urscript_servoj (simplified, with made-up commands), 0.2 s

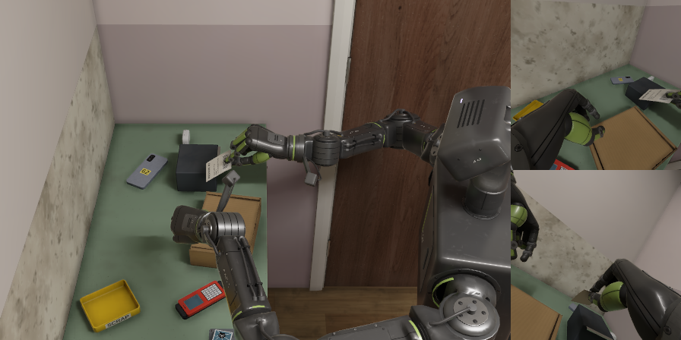R joints 29 55 -32 129 -7 -48 65, 543 -217 922, 81 11 -58, 58 8 81, 0, tips 15 39 124, 17 49 125, 6 45 63, -10 43 56, -22 42 51. L joints 89 28 -85 91 70 -48 76, 569 -39 894, -6 -59 -81, -99 11 0, 6, tips 15 -32 125, 16 -62 125, 6 -44 74, -10 -40 66, -21 -39 59. Torso joints 261. Base. Camera 262 917 2001, 14 -71 -69, -98 -19 0
right: servoj([0.5028, 0.9648, -0.5650, 2.2600, -0.1230, -0.8404, 1.1330])
right: rq_move(255)
right: set_thumb([0.015, 0.039, 0.124])
right: set_index([0.017, 0.049, 0.125])
right: set_middle([0.006, 0.045, 0.063])
right: set_ring([-0.010, 0.043, 0.056])
right: set_little([-0.022, 0.042, 0.051])
left: servoj([1.5598, 0.4911, -1.4795, 1.5962, 1.2245, -0.8410, 1.3287])
left: rq_move(240)
left: set_thumb([0.015, -0.032, 0.125])
left: set_index([0.016, -0.062, 0.125])
left: set_middle([0.006, -0.044, 0.074])
left: set_ring([-0.010, -0.040, 0.066])
left: set_little([-0.021, -0.039, 0.059])
set_torso([0.261])
set_base([0.000, 0.000, 0.0000])

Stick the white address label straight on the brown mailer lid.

right: servoj([0.5627, 0.7788, -0.6647, 2.3165, -0.2253, -1.0459, 1.0529])
right: rq_move(254)
right: set_thumb([0.017, 0.050, 0.121])
right: set_index([0.018, 0.041, 0.122])
right: set_little([-0.021, 0.041, 0.051])
left: servoj([1.5591, 0.4910, -1.4800, 1.5966, 1.2229, -0.8399, 1.3297])
left: rq_move(239)
left: set_thumb([0.015, -0.032, 0.124])
left: set_ring([-0.010, -0.040, 0.065])
left: set_little([-0.021, -0.039, 0.060])
set_torso([0.262])
set_base([0.000, 0.000, 0.0002])
